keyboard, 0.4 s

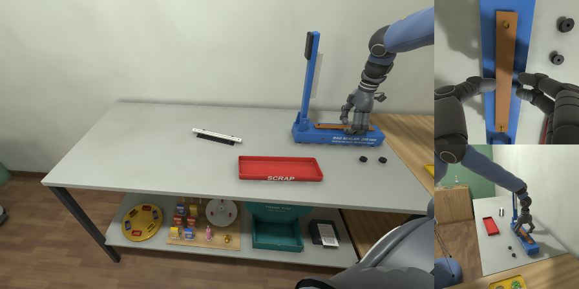R 553 517 707, 0 100 0, -9 0 -100, 34, tips 0 -29 159, 15 28 160, -15 28 160. Camera 590, 0 65 76, 100 0 0

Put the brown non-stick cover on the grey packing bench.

> f2 x4 thumb 0 -4 0 index 0 -6 0 middle 0 -6 0
